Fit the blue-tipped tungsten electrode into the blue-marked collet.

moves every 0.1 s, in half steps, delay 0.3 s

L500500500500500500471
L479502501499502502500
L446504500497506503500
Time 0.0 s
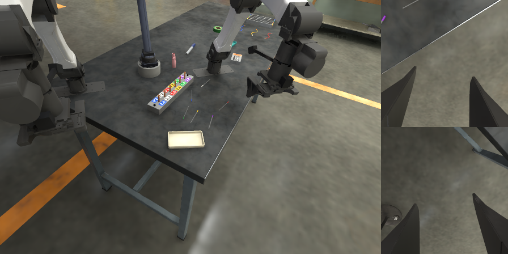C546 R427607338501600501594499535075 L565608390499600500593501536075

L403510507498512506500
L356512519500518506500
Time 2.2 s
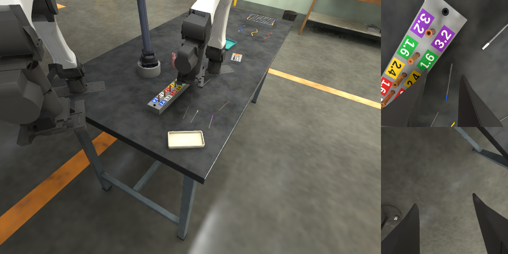C546 R427607338501600501594499535075 L508624426499599514600501497046

L517520492501498496500
L524526488501494496500
L528534483502490494500
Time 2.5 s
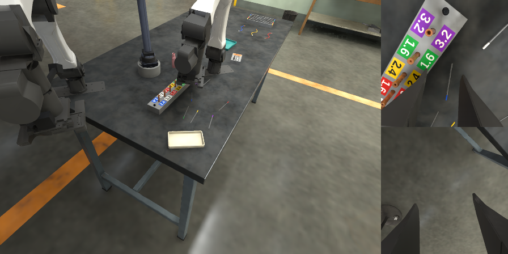C546 R427607338501600501594499535075 L508624426499599514600501497039

L528540483502488494500
L525546486502488494500
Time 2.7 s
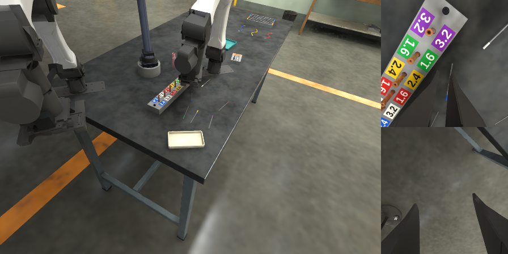C546 R427607338501600501594499535075 L508624425499599514600501498016

L517544490501490496500
L512540493501492496500
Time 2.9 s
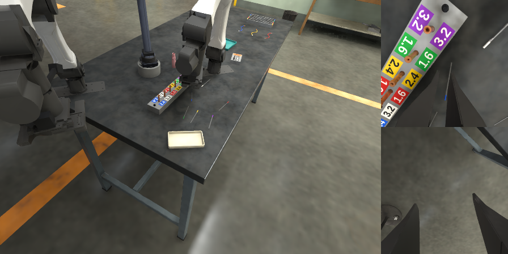C546 R427607338501600501594499535075 L508625425499599514600501499016

hold
hold
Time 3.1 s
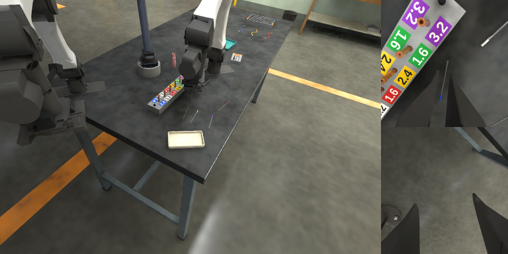C546 R427607338501600501594499535075 L510628423500599514600500502016

hold
hold
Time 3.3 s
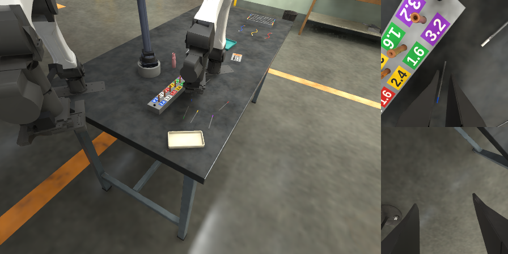C546 R427607338501600501594499535075 L511630423500599515600499504016

hold
hold
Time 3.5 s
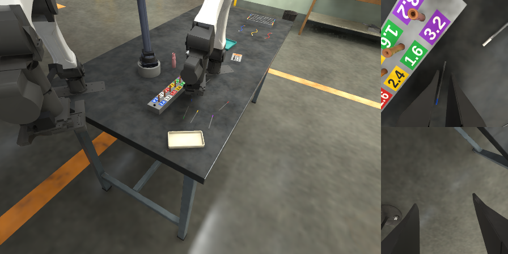C546 R427607338501600501594499535075 L511631422500599514600499504016

L493502502503496505500
L481494503503498511500
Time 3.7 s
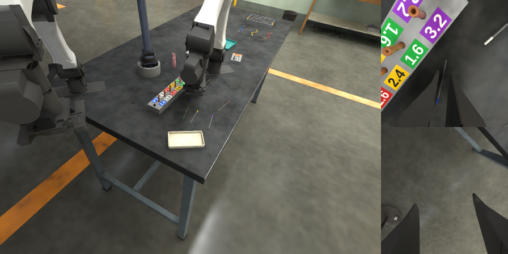C546 R427607338501600501594499535075 L511631422500599514600500504016

L484494500502498509500
L490496497500500506500
L495496495499500502500
hold
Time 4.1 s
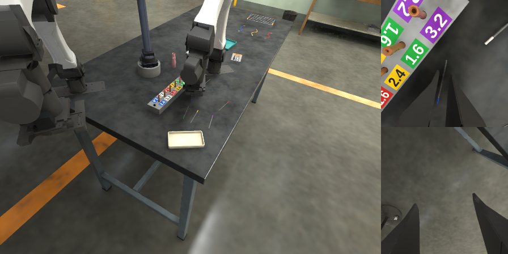C546 R427607338501600501594499535075 L511631422499599514600500504016

hold
L500508500504500499495
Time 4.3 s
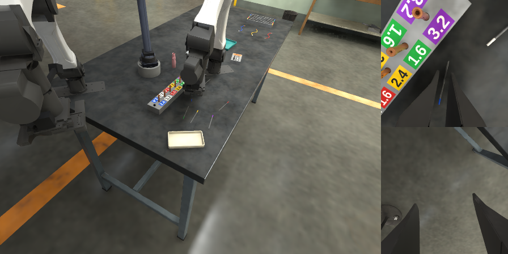C546 R427607338501600501594499535075 L510631422498599515600502504016

L500516506509500496500
L502524509514500495500
L503528511516500494500
L503526511516500496500
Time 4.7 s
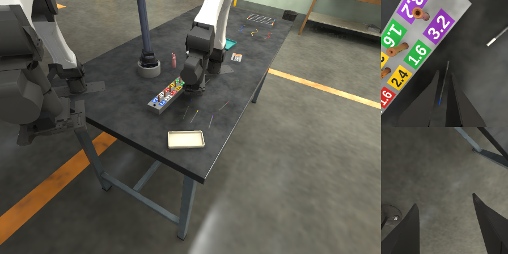C546 R427607338501600501594499535075 L510631422498599515600501504011

L502520509511500497500
L502520509
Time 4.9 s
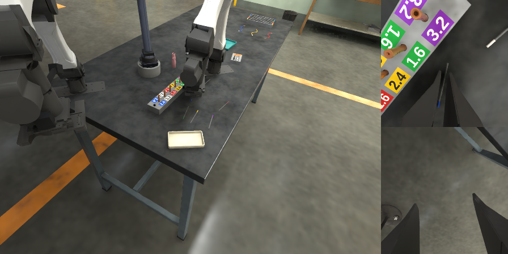C546 R427607338501600501594499535075 L510632423499598517600500504011

hold
hold
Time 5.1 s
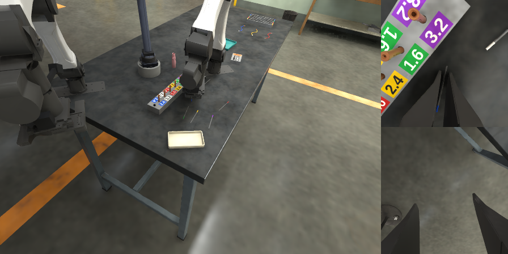C546 R427607338501600501594499535075 L511633424500598520600499504011

L499506502502500499489
L497496495498500501500
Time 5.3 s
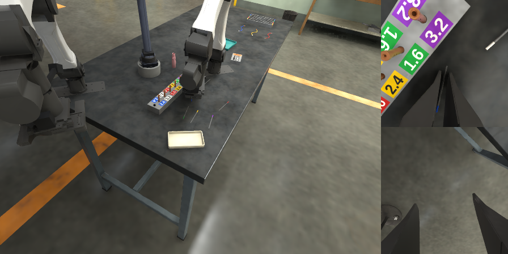C546 R427607338501600501594499535075 L510633424500598520600499504011

L493494494
L494494492495500503500
hold
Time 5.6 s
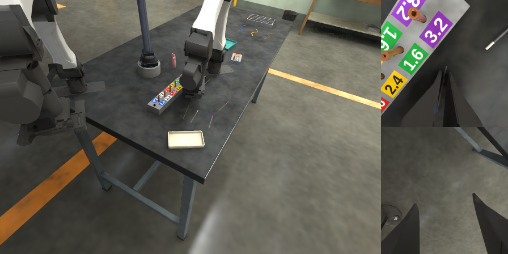C546 R427607338501600501594499535075 L511633424500598520600499504010

hold
L493482488490500506500
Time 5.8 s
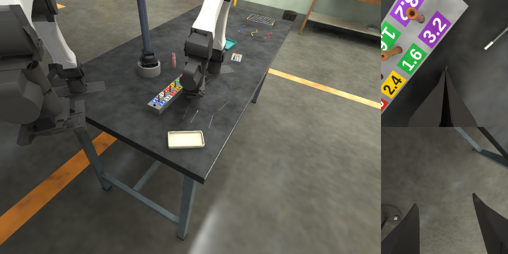C546 R427607338501600501594499535075 L511633424501598520600498504001

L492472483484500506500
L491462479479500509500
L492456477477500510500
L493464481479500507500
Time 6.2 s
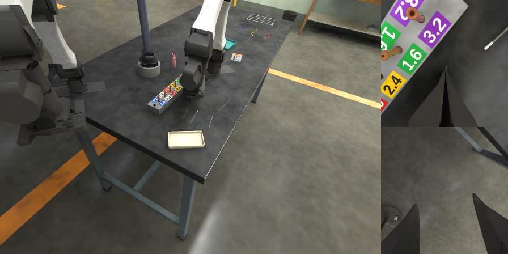C546 R427607338501600501594499535075 L511633424501598520600498504001

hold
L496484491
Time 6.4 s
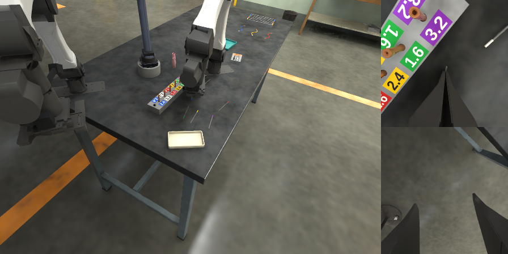C546 R427607338501600501594499535075 L510631423499599516600500504001

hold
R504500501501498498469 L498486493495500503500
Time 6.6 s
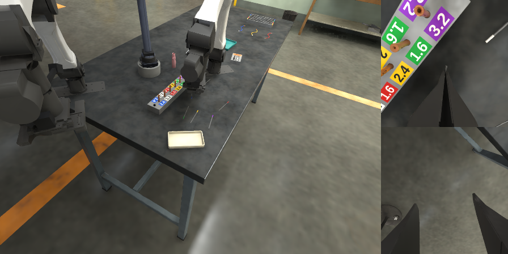C546 R427607338501600501594499535075 L510629422498599512600502504002

R527502507501488490500 L495462488496502505500
R554506517502474478500 L489436480495506511500
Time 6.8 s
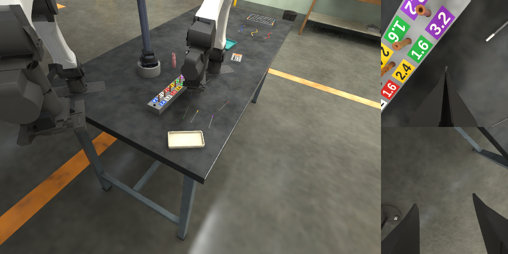C546 R427607338501600501594499535075 L510628421497599511600502504001

R587508530504456464500 L476420465493516527500
R618512545505440450500 L465418453490528545500
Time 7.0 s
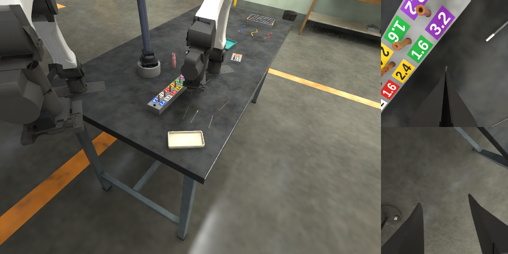C546 R427607338501600501594499535053 L510628421497599511600502504001

R637508560506430439500 L464444463491538558500
R643500568506424433500 L467474477492548566500
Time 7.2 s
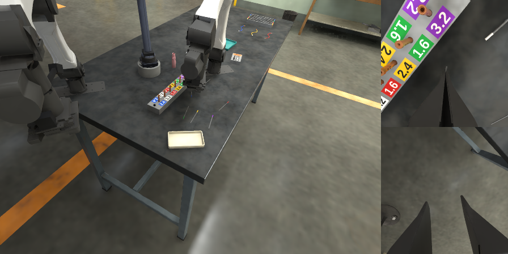C546 R429607339503600502593497537044 L510626420497599511600503504001

R644490572503422428500 L466496480489554572500
R642482574502420424500 L462506471480556575500
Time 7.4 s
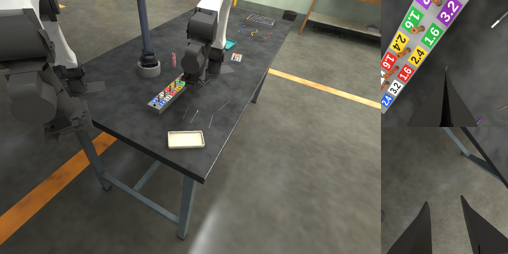C546 R435609342510599505587488548044 L508621416490599508599510499001

R638476579500420423500 L462514458469558576500
R633472584501422421500 L461520452461556576500
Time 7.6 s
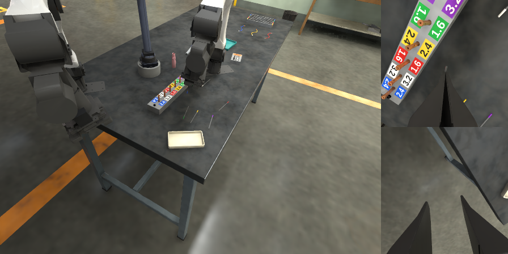C546 R444610346521597510577477560044 L506619415479597509597522492001

R629468591501422419500 L463518444453554574500
R623462596501424419500 L465514439447552575500
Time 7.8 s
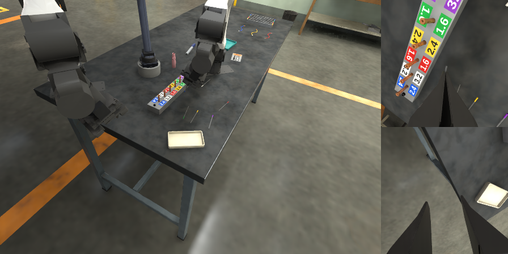C546 R452610351532593516563466570044 L505619413466594508592535481001

R619458603502426418500 L468504433441550571500
R614458608500428415500 L471496432435548570500
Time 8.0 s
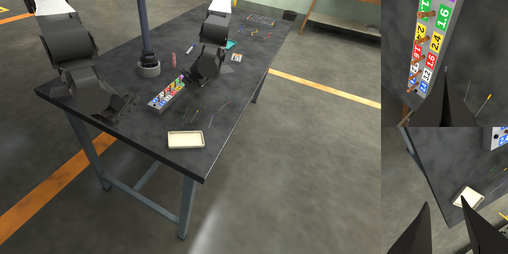C546 R460609356542588523545458579044 L503620411453588507583547469001

R604460611500432415500 L475490433435544565500
R594466611501438419500 L478484438436540559500
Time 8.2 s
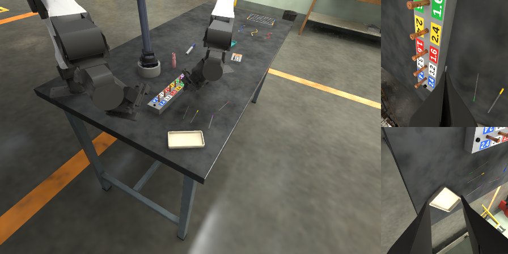C546 R468608362550581532526451584044 L501621408442581504572554457001

R580476601502450432500 L482482445442532553500
R564484584503464445500 L485482457451526543500
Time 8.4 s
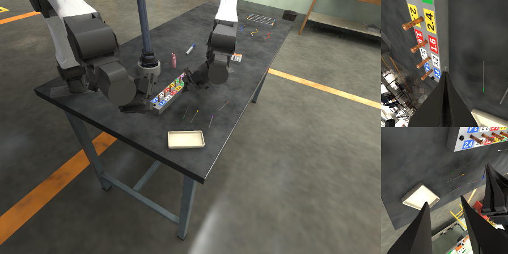C546 R475606368556572540505448585044 L500620403432573501561557445001

R546488560 L488486470462520531500
R530488535500486471500
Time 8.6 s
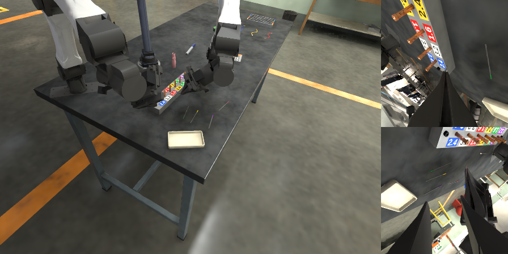C546 R480606376560563549486448584044 L499619399423564497549556433001

hold
hold
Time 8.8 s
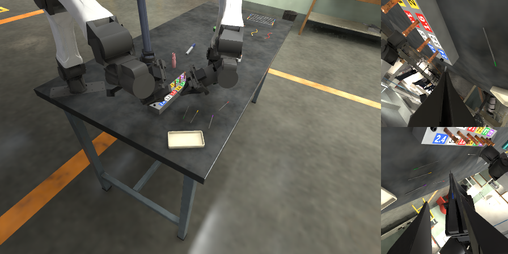C546 R484606382561556555474448582044 L499618396418557495541552425001

hold
R506484508
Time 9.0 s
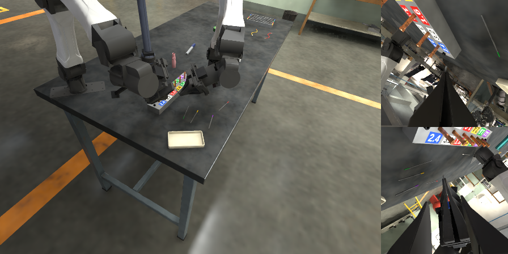C546 R485606384562554557470449580044 L498617395416554494537550421001

L500506500
L500506500500500506500
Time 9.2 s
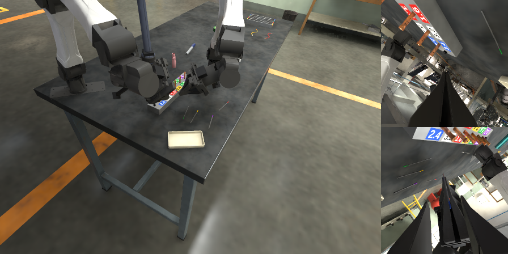C546 R486606384563552557468450580044 L498617395415552494535548419001

hold
hold
R504490509495500496484
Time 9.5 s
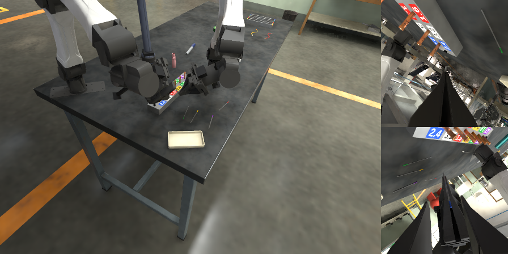C546 R487606384564552557468450581044 L497616395415552494534548419001

R508492510492502498500
R514492516490502499500
R519492520487504501500
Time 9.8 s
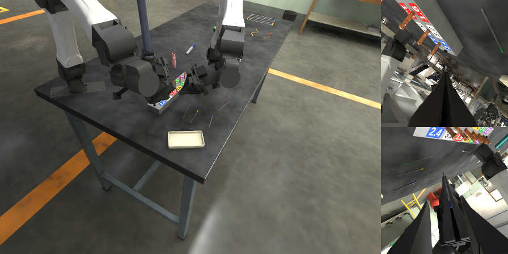C546 R487606384564552557468451581044 L497616395414551494534548419001

R525494521485504500500
R530496521485506500500
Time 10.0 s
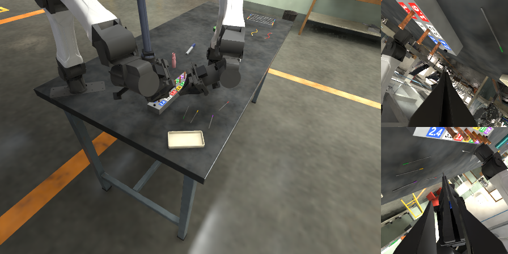C546 R487606384564552557467451581033 L497616394414551494534548419001

R527498516485506500500
R525498509
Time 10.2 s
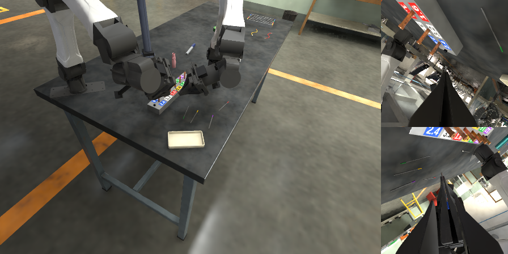C546 R488605385564552556467452581028 L497616394414551494534548419001

hold
R511498499
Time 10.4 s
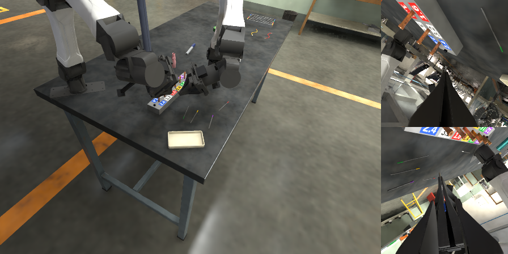C546 R489605387564553556467453582028 L497616394414551494534548419001

hold
hold
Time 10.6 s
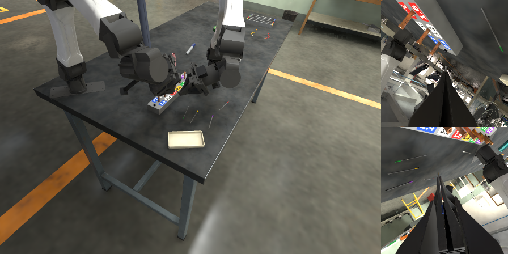C546 R491605388564555554468455583028 L497616394414551494534548419001

hold
hold
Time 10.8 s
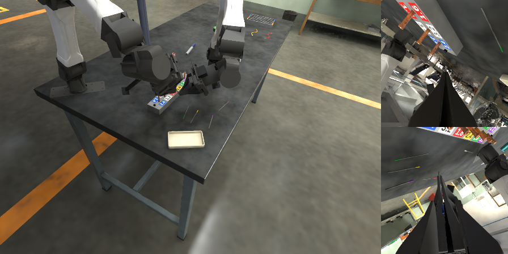C546 R492605388564555553469456584028 L497616394414551494534548419001

R499496504496500499472
hold
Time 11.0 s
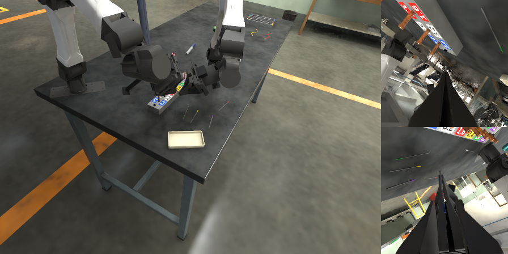C546 R493605388565556552469457585028 L497616394414551494534548419001

hold
hold
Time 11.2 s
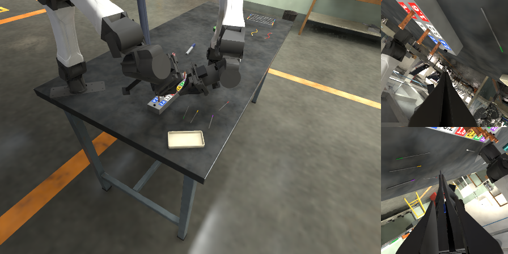C546 R493605388565556552469457585028 L497616394414551494534548419001

hold
hold
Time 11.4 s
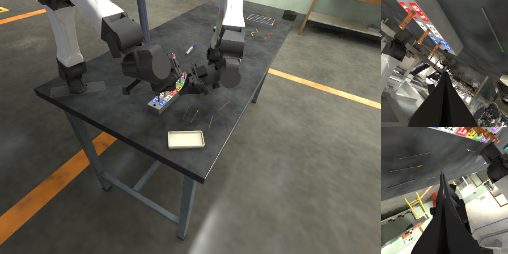C546 R493605388565556552469457585002 L497616395414551494534548419001

L502510501501500502523
hold
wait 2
